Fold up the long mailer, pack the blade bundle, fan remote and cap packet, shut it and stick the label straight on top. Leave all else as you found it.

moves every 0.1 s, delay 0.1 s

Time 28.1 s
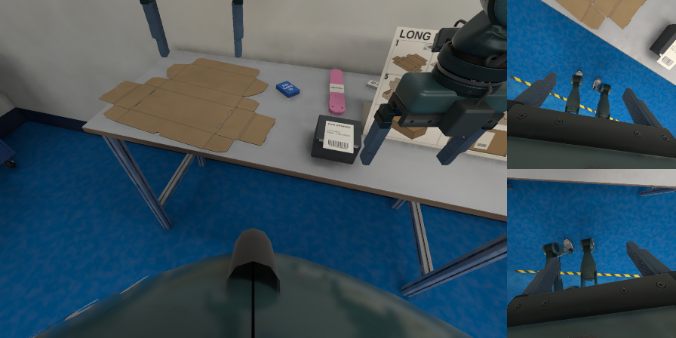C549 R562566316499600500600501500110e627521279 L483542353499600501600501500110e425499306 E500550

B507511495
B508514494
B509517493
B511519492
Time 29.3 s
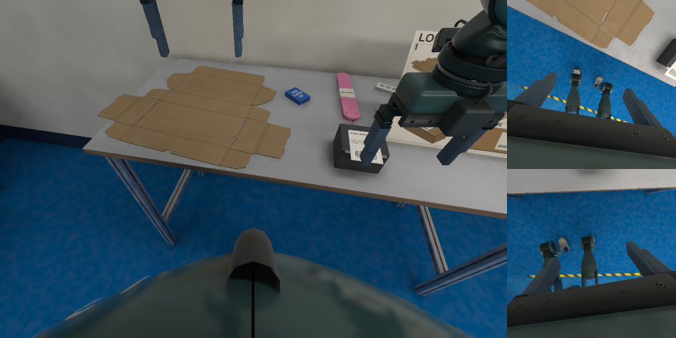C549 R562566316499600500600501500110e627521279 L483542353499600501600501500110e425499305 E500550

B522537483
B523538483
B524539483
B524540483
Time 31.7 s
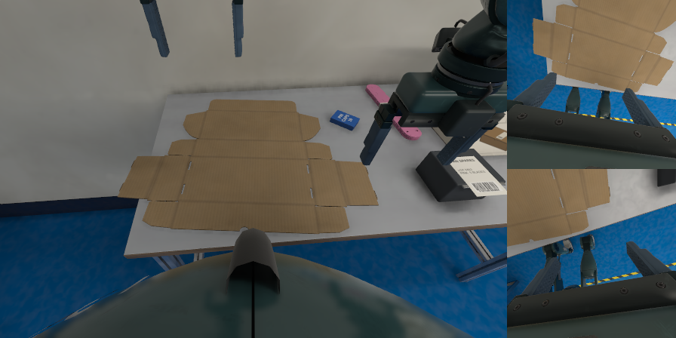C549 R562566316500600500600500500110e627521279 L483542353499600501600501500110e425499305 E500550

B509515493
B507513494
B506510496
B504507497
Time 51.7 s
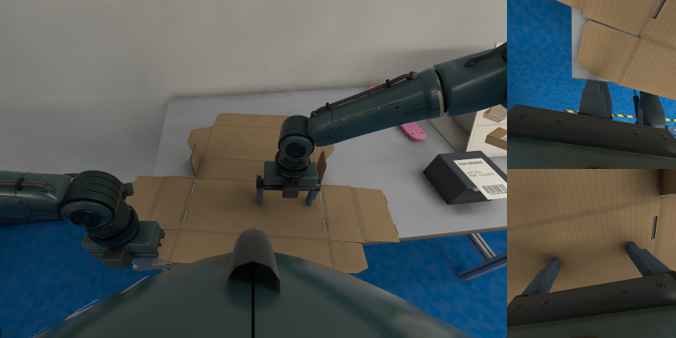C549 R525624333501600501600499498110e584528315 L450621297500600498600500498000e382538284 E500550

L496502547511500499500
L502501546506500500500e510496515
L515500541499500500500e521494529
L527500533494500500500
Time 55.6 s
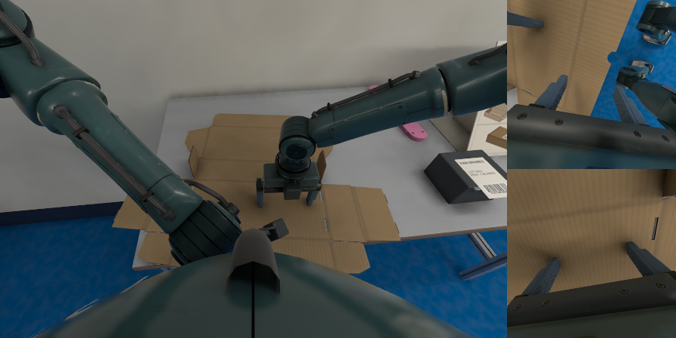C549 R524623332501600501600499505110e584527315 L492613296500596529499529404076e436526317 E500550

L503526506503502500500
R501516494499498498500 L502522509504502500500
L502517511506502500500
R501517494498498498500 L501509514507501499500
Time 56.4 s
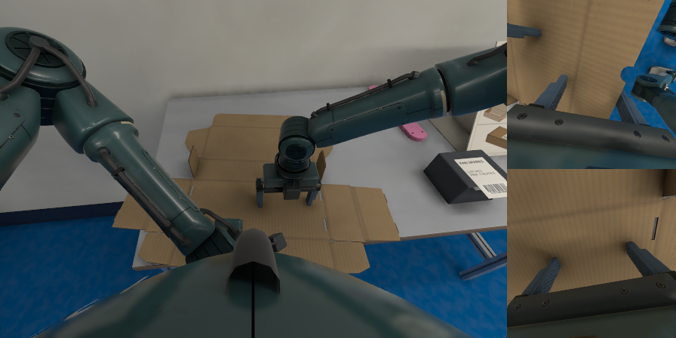C549 R524624332501600502600499505110e584527315 L493623303502591542496542409077e440533319 E500550

L499486507
L498483509
L497480512499500500500
L495480515
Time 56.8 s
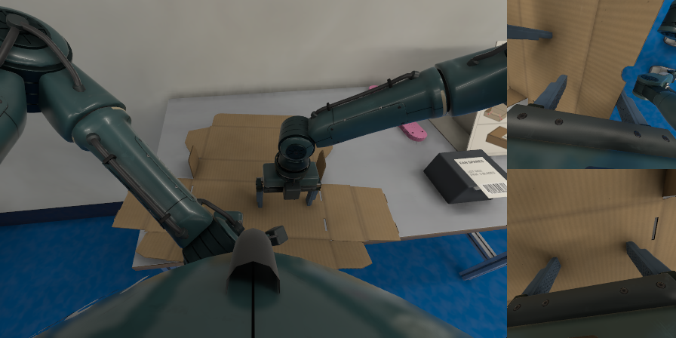C549 R524623332501600502600499505110e584527315 L493617305502591542496542409078e438526318 E500550

L494481517498500500500
L493482519497500500500
L493483521496500500494
L494485525493500500500
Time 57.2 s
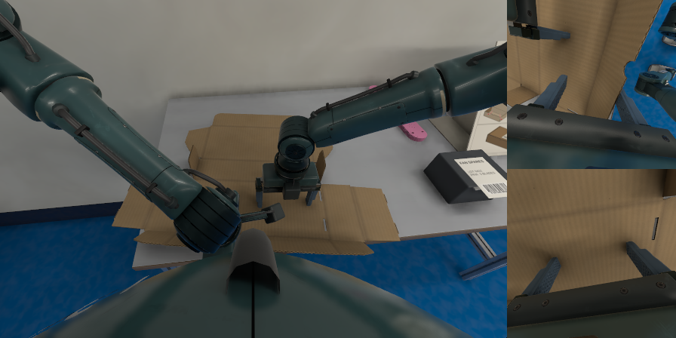C549 R524623332501600502600499505110e584527315 L491610311502593538496538408077e429519315 E500550

L495487529490500500479
L497494533491500500500
L498501535494500500500
L500510533494500501500
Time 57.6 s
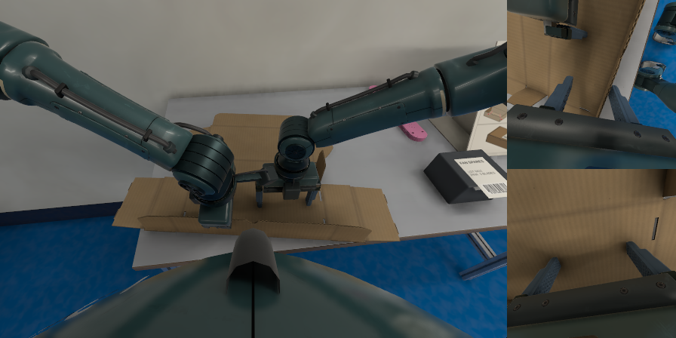C549 R524623332501600502600499505110e584527315 L490607321502597526495526403058e423517313 E500550

L500517530493499501500e504511504
L500521524493500500500e507514505
L500521519495500500500
L499521515497500500500
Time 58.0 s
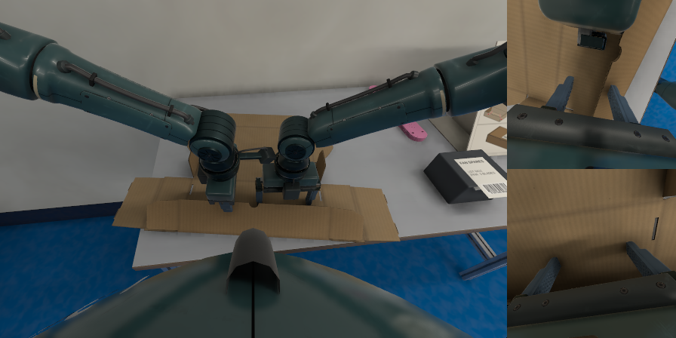C549 R524624332501600502600499505110e584527316 L490612330501599515495515401058e424521314 E500550

L499523514
L499520512
L499518510
hold
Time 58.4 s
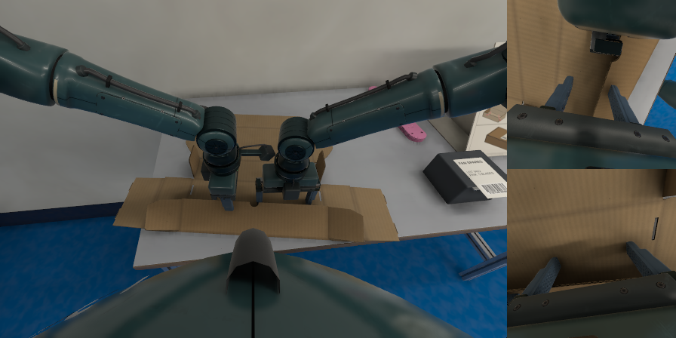C549 R524624333501600502600499505110e584528316 L490615332501599510495510401059e425524316 E500550

hold
hold
hold
hold
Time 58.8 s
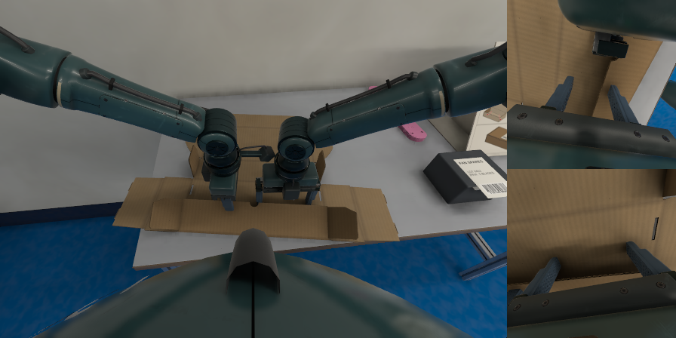C549 R524624332501600502600499505110e584527316 L490617333501599511495511401057e425525315 E500550

hold
hold
hold
hold
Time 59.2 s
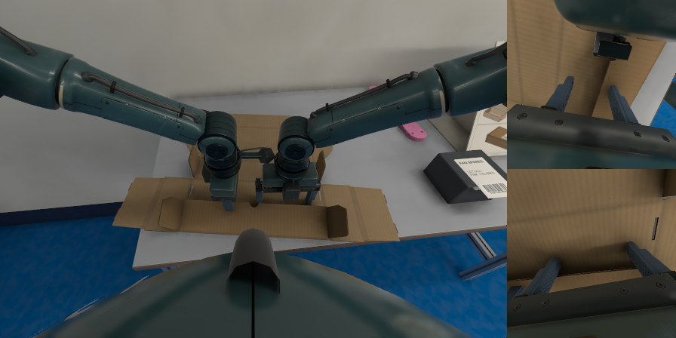C549 R524624332501600502600499505110e584527316 L490617333501599512495512401058e425525315 E500550

hold
hold
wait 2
L500491496501500500500
L501476486
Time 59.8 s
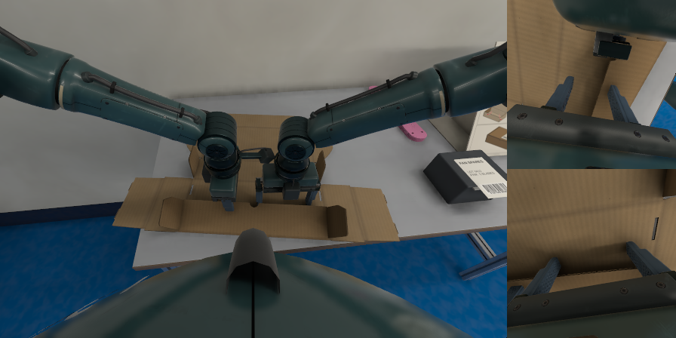C549 R524624332501600502600499505110e584527316 L490617333501599512495512401057e425524315 E500550

L499470474
L496472467e491477491
L488477468498496500500e486478489
L481480473496490500460e480485488
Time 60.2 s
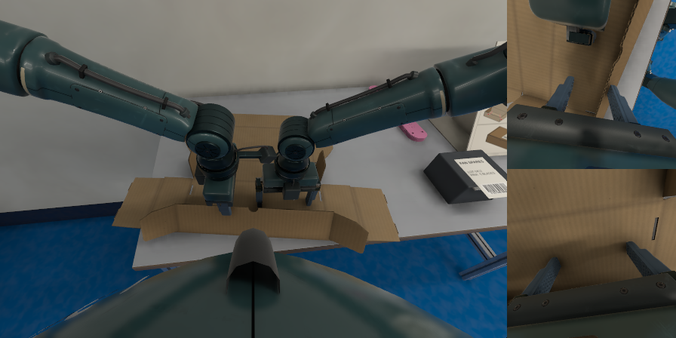C549 R524623332501600502600499505110e584527315 L489605321501599513496513401056e420515311 E500550

L477486480495483500460e477491488
L474491486496477500460e477494487
L469495490495469500460e473496484
L464496491495463500465e468498480
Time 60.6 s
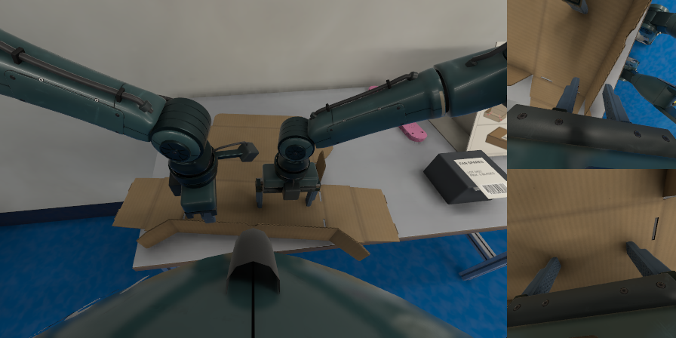C549 R524624332501600502600499505110e584527315 L479600313498600508522508403031e410512305 E500550

L461497491494459501500e466500478
L462497491494458501500e465501475
L462499492495459501500
L462500492495460501500e463516470
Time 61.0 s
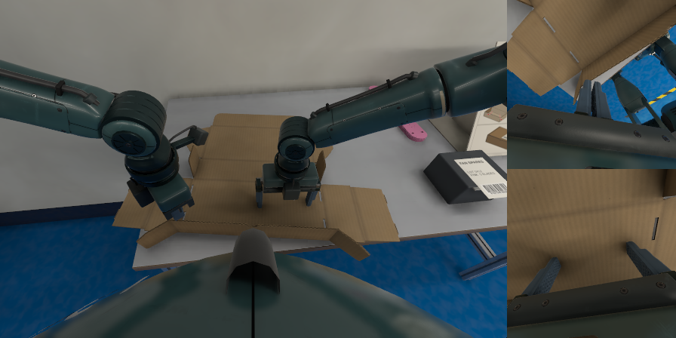C549 R524624332501600502600499505110e584527315 L463598309496600499573502431000e396513295 E500550

L462503492494461501500e464520468
L464506491494464501500e467523467
L468509491495471501500e473523469
L472513491496479501500e478521472
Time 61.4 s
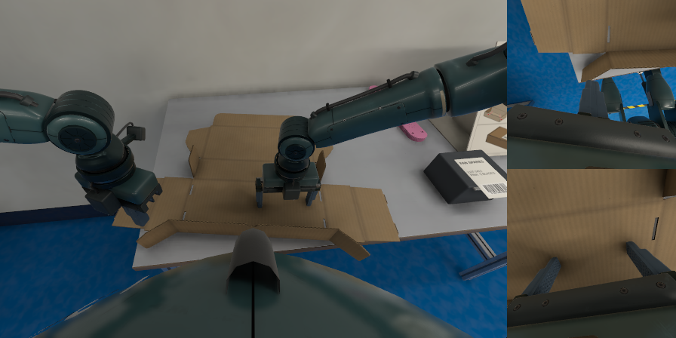C549 R524624332501600501600499505110e584527315 L448599305498599490598500478000e381522281 E500550

L472525489495488501500e481525474
L472534487494494501500e486529478
L480526491496498501500
hold
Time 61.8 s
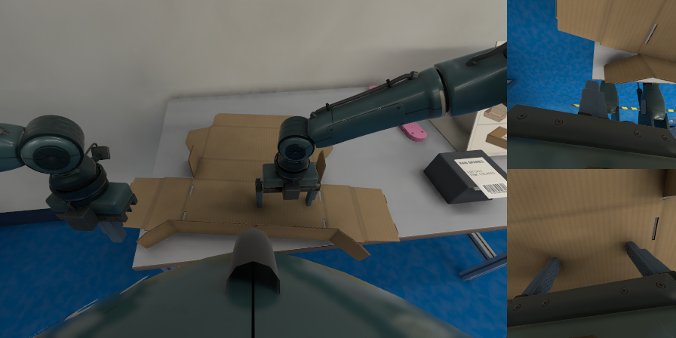C549 R524624332501600501600499505110e584527315 L436610300500598483600500495000e375531272 E500550

hold
L501501501
L503503499499500500500
L515515489
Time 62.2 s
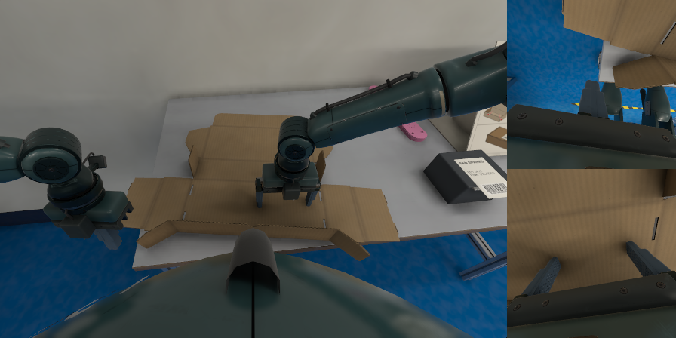C549 R524624332501600502600499505110e584527315 L436611300499598483600500494000e376532272 E500550

L528526482
L531526494506500500500
L526518514514500500500
L514510532518500499500
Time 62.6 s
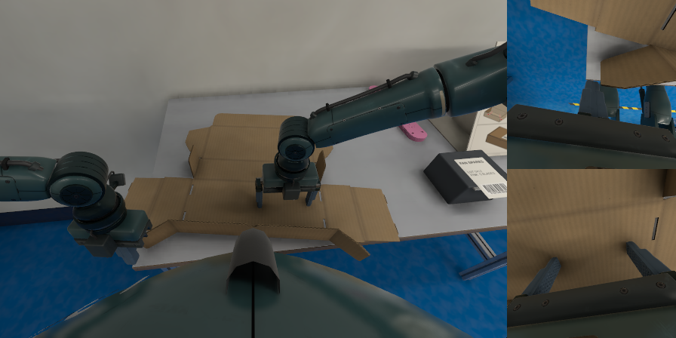C549 R524624332501600501600499505110e584527315 L446619296499599488600501495000e381535283 E500550

L503505542518500498500
L498502548513500499500e503496505
L501501548508500499500
L513501544501500500500
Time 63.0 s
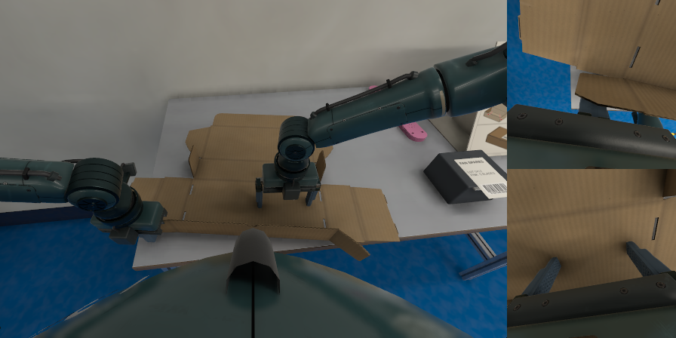C549 R524624332501600502600499505110e584527315 L448621313500600509600500494000e384534287 E500550

L526501535495500500500
L538501523490500501500
L542501510488500501500
L539501495489500500500
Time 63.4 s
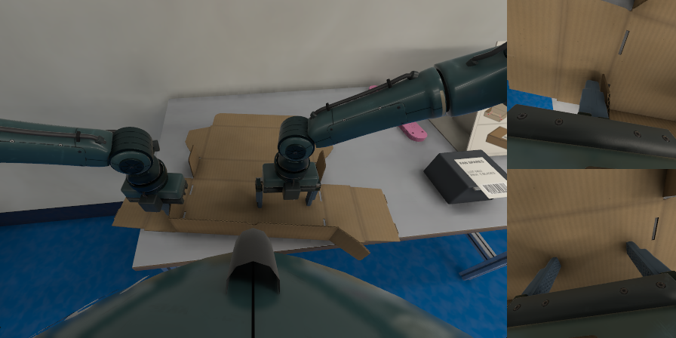C549 R524623332501600501600499505110e584527315 L460621325499600501600501495000e398535302 E500550

L532500484491500500500e523502518
L525500477494500500500e517501512
L519501477496500500500e512500508
L511501485
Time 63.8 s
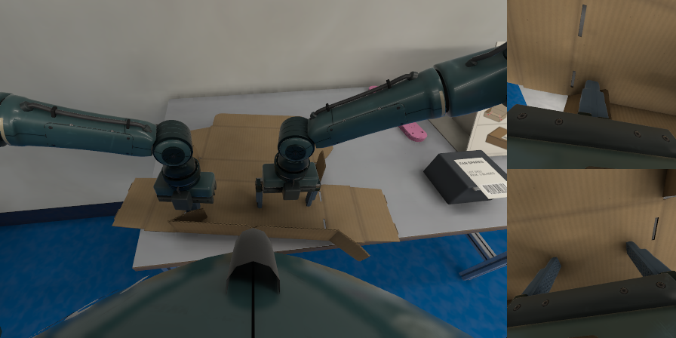C549 R524624332501600502600499505110e584527315 L472621318499600490600501494000e406536307 E500550

hold
L500501499
hold
hold
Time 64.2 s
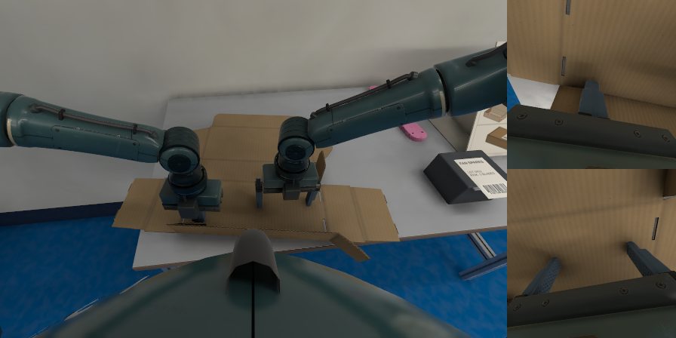C549 R524624332501600501600499505110e584527315 L474621316499599489600500495000e406536308 E500550

hold
R503508497498500498500 L504500508502500500540
R503499498498502499500 L509499515504500500540
R503491501499504500500 L514498520505501500540
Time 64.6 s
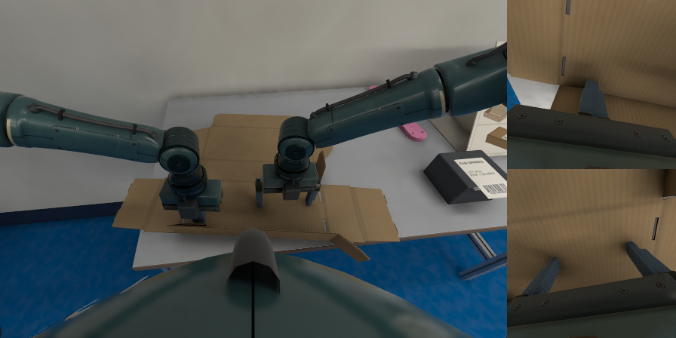C549 R524623331501600500600499505110e585527315 L475621317499600491600500495003e408536308 E500550

R501482504500505500500 L515497518505501500540
R500478504500505500500e502485497 L517498516505500499540
R500477504500505500460 L518499515504500499540
R503475504500504501460 L519499512502500500540
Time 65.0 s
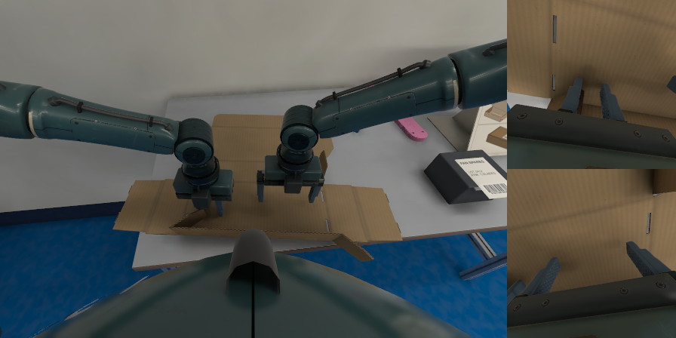C549 R525616332501600500600499497110e586522313 L482620324500600498600500494040e414536311 E500550

R505472505498502501460 L518499510501500500540
R513474509495501500500 L519500508501500500540
R520478513491500500500 L520500508501500500540
R526483516488500501500 L521500508500500500539e520499507
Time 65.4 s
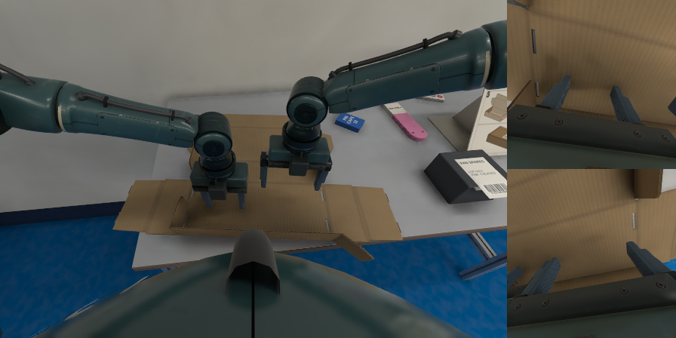C549 R528605335500600495600500494109e592519310 L490619328500600500600500494076e422537314 E500550

R528487518487500501460 L521501508
R526492520486500501460 L519502507
R525496522485500500460 L516503506
R524501524485500500463e486513509 L514505505
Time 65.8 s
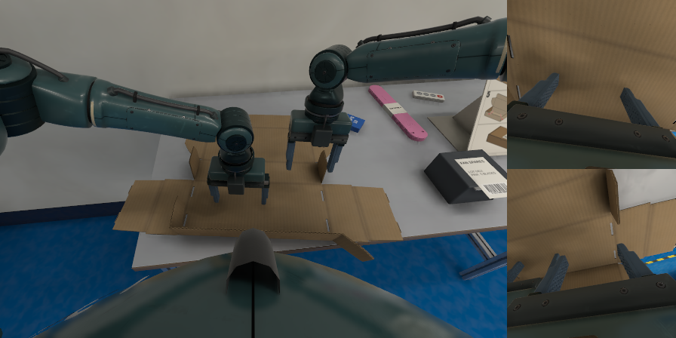C549 R539600343498597476600501494073e594523310 L498619331499600499600500494110e429537316 E500550

R523504525485499500500 L513509504
R522505525485499500500 L509514503
R521505523486500501500 L503518501
R513503516491500501500 L500514500
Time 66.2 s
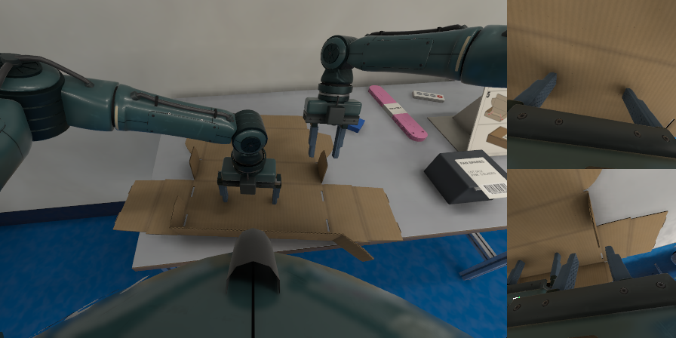C549 R549601352498589455600500495040e584531315 L502623333499600500600501494110e434540317 E500550

hold
hold
hold
R501501502
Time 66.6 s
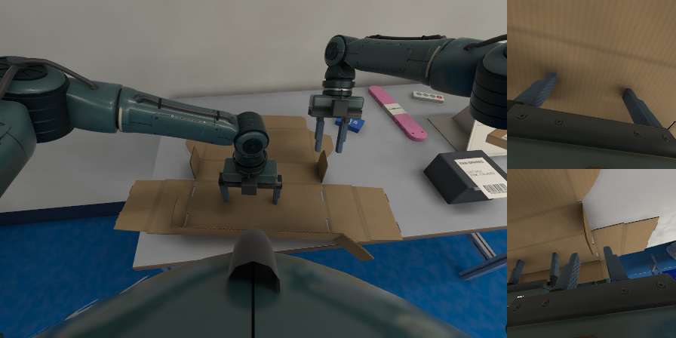C549 R551602355497587450600501495040e581534317 L502623333499600500600501494110e434540318 E500550

hold
R501502502
R501502503
hold
hold
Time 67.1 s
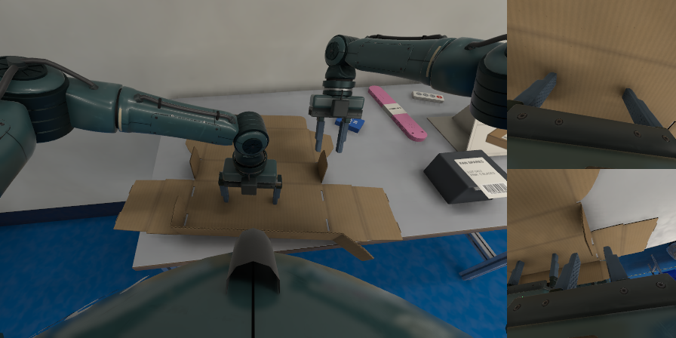C549 R552602356497587450600500495040e581534317 L502623333499600500600501494110e434540318 E500550

R500501502
hold
R500505503500500500480
R502515505500499499500
R502524508
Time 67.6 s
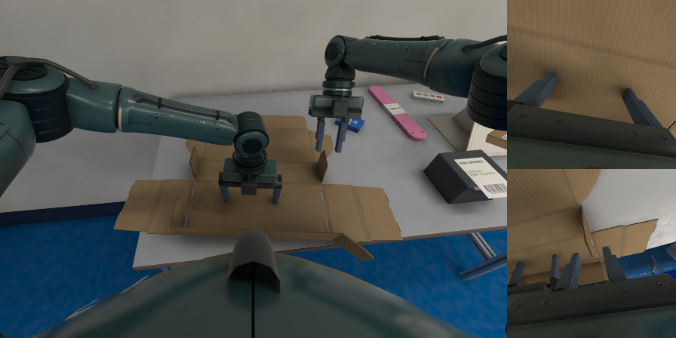C549 R552604356498587451600500495028e580535317 L502623333499600500600501494110e434540318 E500550

R501526508499499500500
R499521507499499500480
R499512505
hold
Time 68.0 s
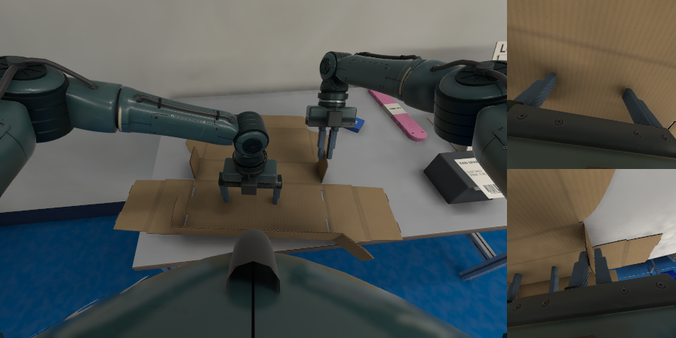C549 R552612358499586449600500496004e573542318 L502623333499600500600501494110e434540318 E500550

hold
hold
hold
R502500501502500499500
R502498498508500499500
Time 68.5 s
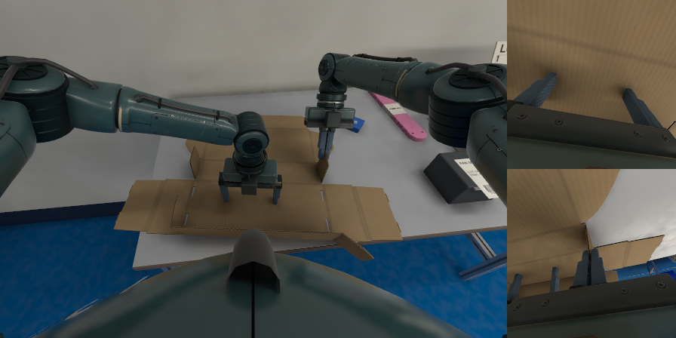C549 R552612358498586450600500496002e574542318 L502623333499600500600501494110e434540318 E500550

R502496495514501499500e540470491 Le499507499
R502495493517501499500
R502495491520501499500
R502494488522500498500
